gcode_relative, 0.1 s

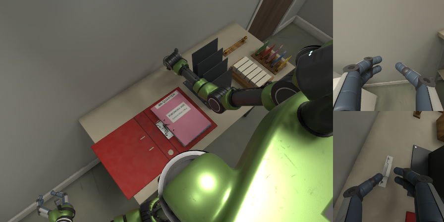R 678 -364 843, -2 -62 -79, -92 -30 25, 24, tips 0 -21 145, 12 20 146, -12 20 147. L 455 584 937, 93 19 -33, 2 -89 -46, 29, tips 0 24 145, 12 -23 147, -12 -23 146. Base. Camera 92 317 1922, 32 -34 -88, -65 -76 5

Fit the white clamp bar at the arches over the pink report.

T1 G91 G1 X0.2 Y-2.5 Z-8.2 A0.0 B0.0 C0.0 S24.2
T2 G91 G1 X2.1 Y0.0 Z2.0 A-3.4 B0.2 C1.6 S29.7
